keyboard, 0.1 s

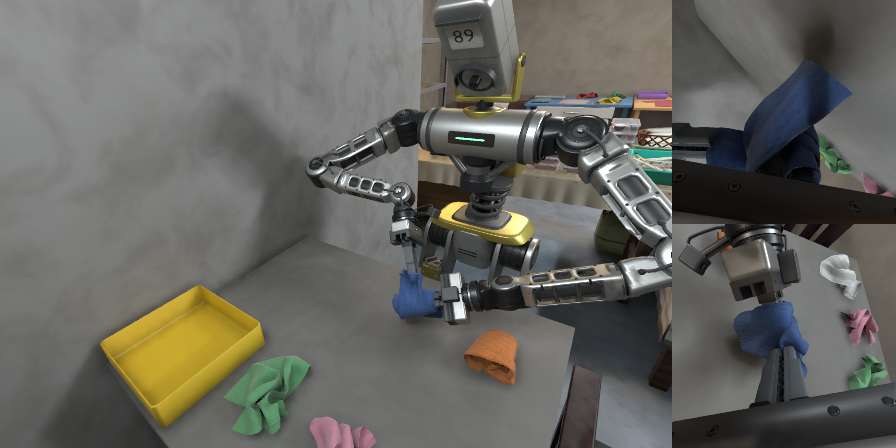R 153 499 684, 0 69 -72, -48 -64 -61, 3. L 150 559 631, -88 35 33, -9 55 -83, 4. Base. Camera 637, -4 45 89, 100 8 0

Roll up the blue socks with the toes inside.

R> d2 f7 w1 k2 e1 j1 L> x4
